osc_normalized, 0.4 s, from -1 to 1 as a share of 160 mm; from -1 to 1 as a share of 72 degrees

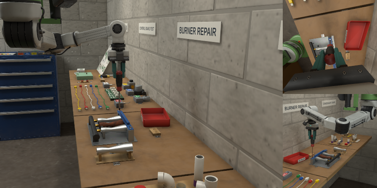R 720 242 240, 0 0 -100, 100 2 0, 31. Base. Camera 476 -1125 481, 25 94 -23, 97 -25 1

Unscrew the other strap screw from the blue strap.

[-0.007, -0.010, 0.001, 0.000, 0.000, 0.689, 1.00, 0.000, 0.000, 0.000]
